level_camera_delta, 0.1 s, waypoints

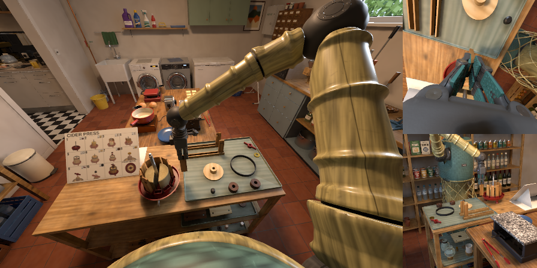R -94 523 453, 1 100 1, 15 1 -99, 8. Base. Head -8 40. Camera 741, 0 64 77, 100 0 0

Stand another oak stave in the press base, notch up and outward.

R435486396500501501492 B500500499 E501500
